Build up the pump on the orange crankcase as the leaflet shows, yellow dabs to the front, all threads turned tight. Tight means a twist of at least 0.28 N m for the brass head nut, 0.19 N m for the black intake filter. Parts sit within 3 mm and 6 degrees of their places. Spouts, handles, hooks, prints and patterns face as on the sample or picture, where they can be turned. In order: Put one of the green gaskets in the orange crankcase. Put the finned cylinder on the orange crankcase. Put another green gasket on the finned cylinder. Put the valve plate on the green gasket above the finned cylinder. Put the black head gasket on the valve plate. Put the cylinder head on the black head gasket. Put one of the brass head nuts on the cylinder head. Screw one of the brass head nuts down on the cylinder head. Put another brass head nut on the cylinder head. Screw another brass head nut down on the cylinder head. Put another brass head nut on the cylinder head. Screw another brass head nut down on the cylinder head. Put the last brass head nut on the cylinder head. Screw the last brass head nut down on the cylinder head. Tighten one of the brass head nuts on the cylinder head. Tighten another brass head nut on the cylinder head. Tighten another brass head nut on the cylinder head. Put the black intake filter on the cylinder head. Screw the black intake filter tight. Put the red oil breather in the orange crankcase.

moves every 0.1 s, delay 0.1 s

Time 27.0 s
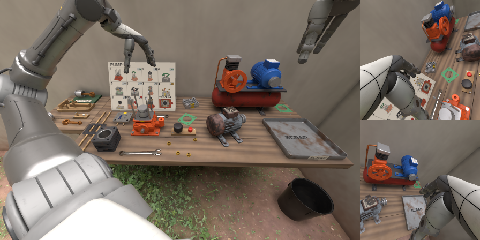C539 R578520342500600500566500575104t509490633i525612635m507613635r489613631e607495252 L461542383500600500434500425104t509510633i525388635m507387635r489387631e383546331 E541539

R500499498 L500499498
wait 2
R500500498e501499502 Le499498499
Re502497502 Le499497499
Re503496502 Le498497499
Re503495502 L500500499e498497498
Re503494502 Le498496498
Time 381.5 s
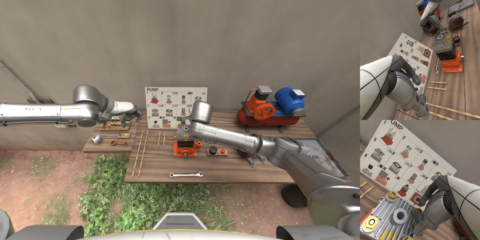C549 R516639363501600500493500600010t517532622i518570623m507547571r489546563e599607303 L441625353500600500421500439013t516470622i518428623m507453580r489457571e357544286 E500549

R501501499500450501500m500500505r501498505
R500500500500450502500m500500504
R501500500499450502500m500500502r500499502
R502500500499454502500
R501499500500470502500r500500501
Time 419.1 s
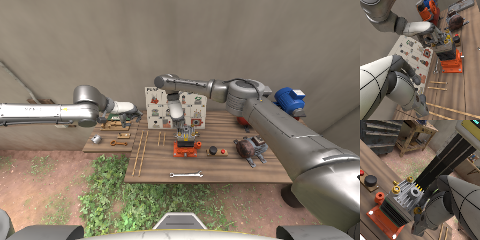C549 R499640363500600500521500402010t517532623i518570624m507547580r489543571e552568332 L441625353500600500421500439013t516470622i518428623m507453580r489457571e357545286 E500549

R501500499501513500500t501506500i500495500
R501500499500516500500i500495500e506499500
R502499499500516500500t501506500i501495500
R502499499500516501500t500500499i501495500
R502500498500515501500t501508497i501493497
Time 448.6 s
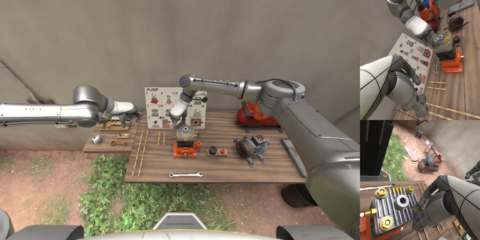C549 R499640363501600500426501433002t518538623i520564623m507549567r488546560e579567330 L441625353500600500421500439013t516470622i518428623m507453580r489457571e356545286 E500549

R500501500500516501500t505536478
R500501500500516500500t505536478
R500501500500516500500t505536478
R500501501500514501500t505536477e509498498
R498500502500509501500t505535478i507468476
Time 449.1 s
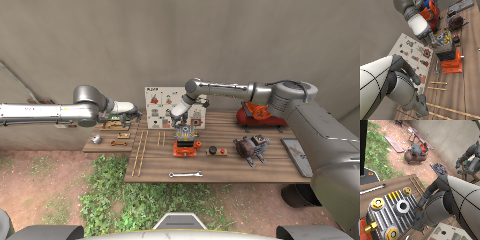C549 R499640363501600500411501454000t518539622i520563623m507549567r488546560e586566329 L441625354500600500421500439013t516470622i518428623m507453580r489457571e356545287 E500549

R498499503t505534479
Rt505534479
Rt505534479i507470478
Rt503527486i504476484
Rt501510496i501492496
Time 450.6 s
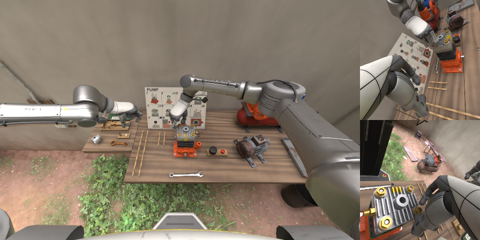C549 R499640363500600500428501431012t516531622i518572623m507546575r489545566e580567330 L441625353500600500421500439013t516470622i518428623m507453580r489457571e357544285 E500549

R502499498500500500500t500501500r500499504
Rm500500502
R500499499500499500500t500502500i500498500r500499501
R500499499500493500500t501505500i501495500
R500500499500487500500e481499504
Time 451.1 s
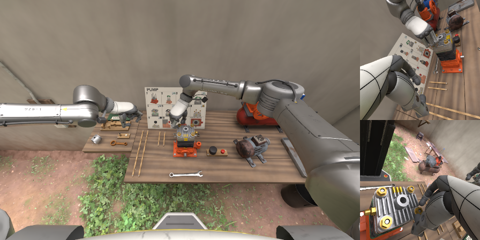C549 R498640363500600500429501429010t517532622i518570624m507546580r489543571e579567330 L441625353500600500421500439013t516470622i518428623m507453580r489457571e356544286 E500549

R501500499500483500500t501505500i501495500
R501500499500482500500t501505500i500495500
R501499499500482500500t500499500i500495500
R500499499500482500500t501506498i501493497
R500500499500482500500t502520491i504480488m500500497r500501498
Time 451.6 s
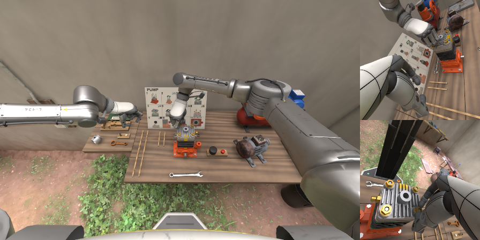C549 R499640363500600500453500412003t517536622i518564625m507547580r489543571e570567331 L441625353500600500421500439013t516470622i518428623m507453580r489457571e357545286 E500549

R501500499500483499500t504533483i507471478r500500497
R501500499500489499500t504535480i507468475m500500496r500500497
Rt505536480m500500497r500500497
R501500498501500500500t505536480m500500497r500500497
R501501498501502500500t505536480m500500497r500500497
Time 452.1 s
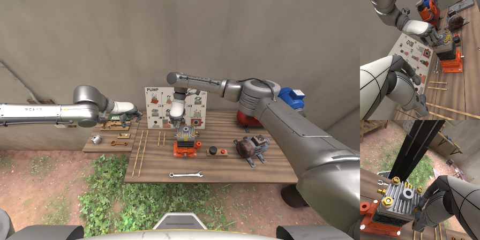C549 R499640363501600500471500404000t518539622i519563623m507547575r489544567e563568332 L441625353500600500421500439013t516470622i518428623m507453580r489457571e357545286 E500549

R501501498500506500500t505535479m500500497r500500497
R501501498499509500500t505535479m500500497r500501497e504500499
R502501498500512501500t504535479i507467474m500500497r500501497
R502501498500513500500t504535479m500500497
R502501498500514500500t505535479m500501498r500501498
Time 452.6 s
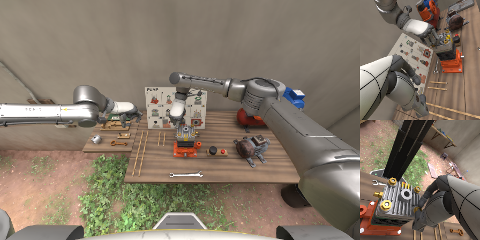C549 R499640363500600501459501409000t518539622i520563623m507547570r489544562e567567332 L441625353500600500421500439013t516470622i518428623m507453580r489457571e357545286 E500549

R502501498500515500500t505535479m500501498
R502501498500515501500t505535479m500502499r499502499
R502501498500515501500t505535479
R502501498500516501500t505536479e513500499
R501501498500516500500t505535479
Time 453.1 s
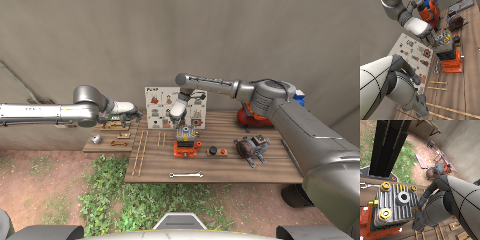C549 R499640363500600501439501421001t518539622i520564623m507549568r489547560e574568331 L441625353500600500421500439013t516470622i518428623m507453580r489457571e357545286 E500549

R501501498500516500500t505535479
R501501498500516501500t505535479
R501501499500516501500t505536479
R500501499500515501500t505536478
R500501499500515500500t505536478
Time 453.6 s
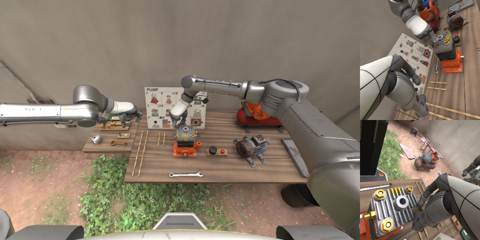C549 R499640363501600501422501438002t518538623i520564624m507549568r489547560e581566330 L441625353500600500421500439013t516470622i518428623m507453580r489457571e356544286 E500549

R500501500500516500500t505536478i506466474
R500501500499516501500t505536478
R500501500500515501500t505536478i506466475
R499501501500510501500t505536478e505498499
Rt506536478
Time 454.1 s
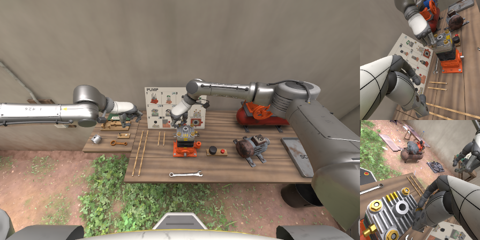C549 R499640363501600500409501458001t518539623i520564623m507549568r489547560e588566328 L441625354500600500421500439013t516470622i518428623m507453580r489457571e356545286 E500549

R499501502t506536478
Rt506536478
Rt504528485i505473483
Rt501510496i501490495
Rt500499500i500501500
hold
R500500502500499500500t500499500i500502500
R500498500500496500500t500499500i500502500
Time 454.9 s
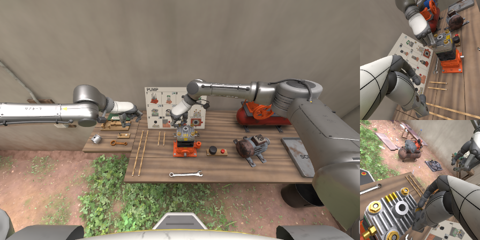C549 R499640363500600500409500459003t517538623i520565623m507549568r489547560e588565328 L441625354500600500421500439013t516470622i518428623m507453580r489457571e356544286 E500549

R500497499500492500500t500497500i500503500
R500498498500481500500t499493499i499505500m500499503r500499503
R501499498500471500500t499493499m500498507r500499506
R500499499500477500500t500497499i499502500m500498508
R500499499500490500500i499499500m500499508r500499506
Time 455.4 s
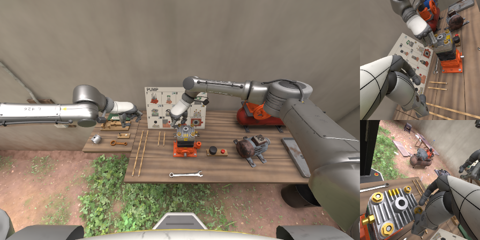C549 R499640363500600500422500438012t516531622i519571623m507548571r489546563e582567329 L441625353500600500421500439013t516470622i518428623m507453580r489457571e356544286 E500549

Rt500502500r501499505
Rm500500503r501498504
hold
Rr500499501
R500500499500496500500t500503500i500497500m499501501
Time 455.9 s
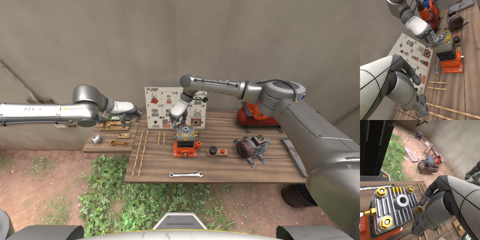C549 R499640363500600500428500431010t517532622i518570623m507546579r489544571e579567330 L441625353500600500421500439013t516470622i518428623m507453580r489457571e356544286 E500549

R501500499500489500500t500504500i500496500
R501499499500484500500t501504500i501495500e479499504
R501499499500482500500t501504500i501495500
R501500499500482500500t501504500i501495500
R500500499500482500500t501504500i499500500
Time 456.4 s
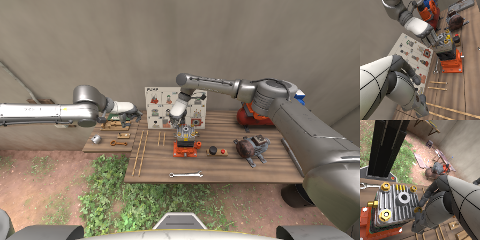C549 R499640363500600500442500418004t517536622i519565624m506547580r489543571e573567331 L441625353500600500421500439013t516470622i518428623m507453580r489457571e357544286 E500549

R501499499500481499500t501512496i502488494m500500499r500500499
R501500498500481499500t503525488i505475483m501500496r500500497
R500500498500486499500t504534480i508467474
R500500498501493500500t504534480i507468476m500500497r500500497
Rt505535480i508467476m500500497r500500497
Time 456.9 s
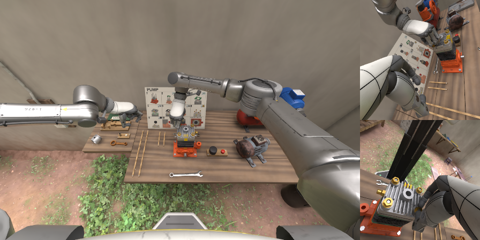C549 R499640363500600500470500405001t518539622i519564623m507547577r489543569e564568332 L441625353500600500421500439013t516470622i518428623m507453580r489457571e357544286 E500549

R500500498500501500500t505535480m500500497r500500497
R500500498500503500500t504535479i508467475m500500497r500500497
R500500498500507500500t504535479m500500497r500501497e502499500
R500500498500511500500t504535479m500500497r500501497
R501500498500513500500t505535479m500500497
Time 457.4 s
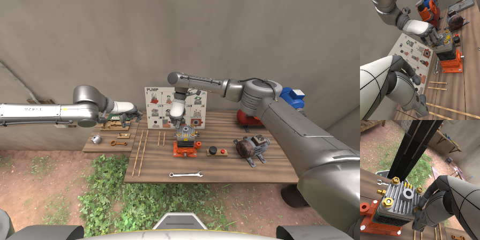C549 R499640363500600500467500406000t518539622i519564623m507547572r489544564e565567332 L441625353500600500421500439013t516470622i518428623m507453580r489457571e357544286 E500549

R501500498500514500500t504535479m500500497r500501498
R501501498500514500500t504535479m500501498
R501501498500514501500t504535479m500501498r500501499
R501501499500515501500t504535479r500502499
R501501499500515500500t505535479e512500498
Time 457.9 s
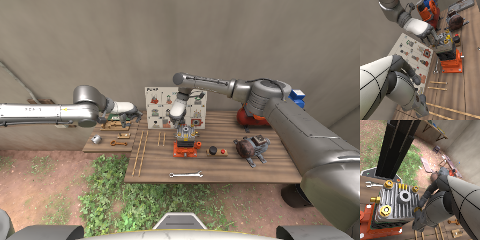C549 R499640363501600500447501415001t518539622i520564623m507548568r489545561e571568331 L441625353500600500421500439013t516470622i518428623m507453580r489457571e357545286 E500549

R501501498500515500500t505535479
R501501499500515501500t505535479
R501501499500516501500t505536479
R500501499500516500500t505536479
R500501499500516500500t505536478
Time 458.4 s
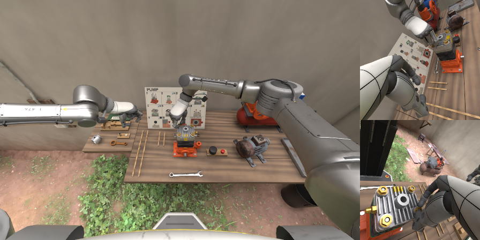C549 R499640363500600500429501430002t518538623i520564623m507548568r489547560e579567330 L441625353500600500421500439013t516470622i518428623m507453580r489457571e356544286 E500549

R500501499500516501500t505536478
R500501500500515501500t505536477e512498497
R500501500500515501500t505536477
R500501501500515500500t505536478i506466476
R499500502500512500500t505535478
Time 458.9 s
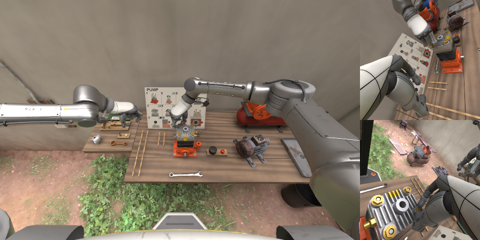C549 R499640363501600500414501449001t518539622i520564623m507548568r489547560e585566329 L441625354500600500421500439013t516470622i518428623m507453580r489457571e356545286 E500549

R498500503500507501500t505534479
R498500503501503501500t504534479i506468477
Rt504534479i506469476
Rt504534479
Rt502519491i502483490
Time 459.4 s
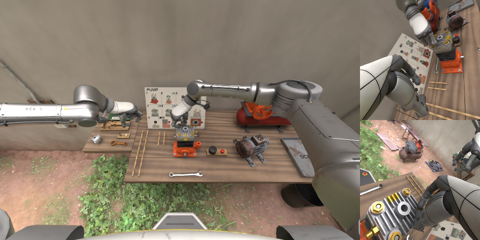C549 R499641363500600500409500458000t518540622i520560622m507548568r489547560e588566328 L441625354500600500421500439013t516470622i518428623m507453580r489457571e356545287 E500549

Rt500500499i500501501
Rt500499500i500503501
R497500506500500500500
R498499503500498500500t500499500i499501500
R500496501500495500500i499500500
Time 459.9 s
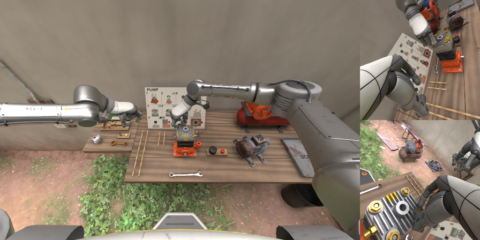C549 R499641363500600500409500459002t517537622i521564623m507548568r489547560e588566328 L441625354500600500421500439013t516470622i518428623m507453580r489457571e357545287 E500549

R501496500500486500500t500497499i499504499m500500501
R501498500500474500500t499494500i498506500m500499506r500498505
R500500499500473500500t499494500i498506500m500498508
R500500498500484500500t499497500i498503501m500498508r500499506e480500505
Ri499500501m500500506r500499506
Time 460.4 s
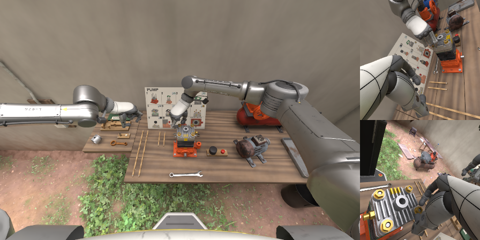C549 R499640363500600500425500434010t517532622i519570623m507547573r489545564e580568329 L441625353500600500421500439013t516470622i518428623m507453580r489457571e357545286 E500549

R502498498t500501500m500501504r500499505
Ri500499500m500501503r500499504
hold
R501500499500499500500t500501500i500498500
R500500499500492500500t501505500i501495500
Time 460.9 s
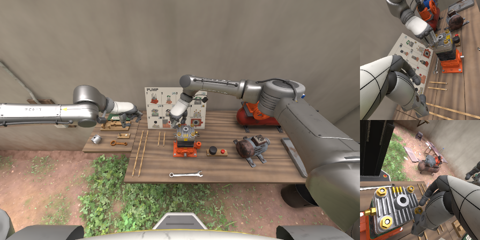C549 R499640363500600500428500431011t517532622i518570624m507547580r489544571e579566330 L441625353500600500421500439013t516470622i518428623m507453580r489457571e356545286 E500549

R500499499500486500500
R501499499500482500500t501505500i501495500
R501499499500481500500t501505500i500495500
R501500499500481500500t500501500i500499500
R500500499500481500500t501513495i502487493m500500499r500500499
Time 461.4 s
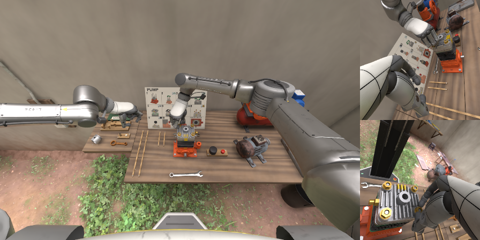C549 R499640363500600500446500416003t517537622i519565624m507547580r489544571e572567331 L441625353500600500421500439013t516470622i518428623m507453580r489457571e357545286 E500549

R500500498500481499500t503526487i506474483m500500496r500500497
R501499499501483499500t505535480i508467475e478497502
R501500499501489500500t505535480m500500497r500500497
R501500498500496500500t505536479i508467475m500500497r500500497
Rt504535480m500500497r500500497
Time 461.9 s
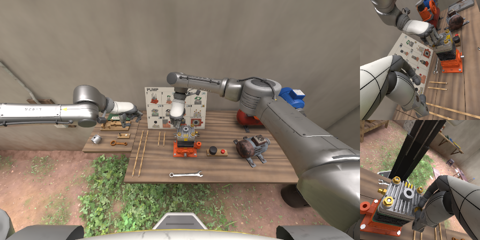C549 R499640363500600500473500404000t518539622i519564623m507547576r489544568e563567332 L441625353500600500421500439013t516470622i518428623m507453580r489457571e357545286 E500549

R500500498500501500500t504535480m500500497r500500497
R500500498500505500500t504535480m500500497r500501497
R500500498500509500500t504535480m500500497r500501497
R501500498500512500500t504535479m500500497r500501497
R501500498500513500500t505535479m500501497
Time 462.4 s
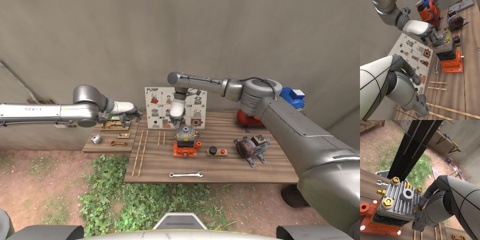C549 R499640363501600500467500406000t518539622i519564623m507547571r489545563e564567332 L441625353500600500421500439013t516470622i518428623m507453580r489457571e357544286 E500549

R501500498500514500500t504535479r500501498
R501500498500514501500t504535479m500501498
R501500498500514501500t504535479r499501499e513500498
R501501499500515500500t504535479
R501501498500515500500t505535479
